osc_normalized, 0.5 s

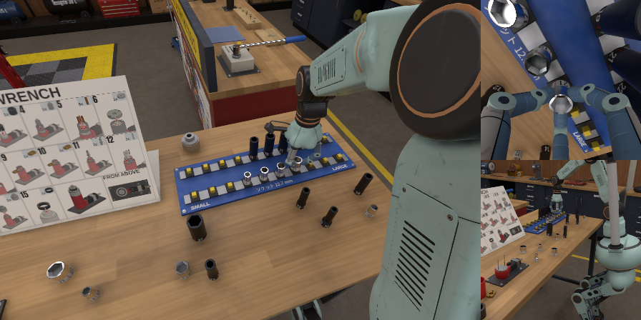R 420 -112 55, 0 -2 -100, 53 -85 2, 20, tips 0 -17 145, 15 9 145, -17 10 145. Base. Camera 52 185 566, 62 -21 -75, -32 -95 0

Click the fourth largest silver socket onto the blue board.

[-0.001, -0.001, -0.078, 0.000, 0.000, 0.000, 0.93, 0.000, 0.000, 0.000, 0.000, 0.000, 0.000, 0.000, 0.000, 0.000, 0.000, 0.000, 0.000]
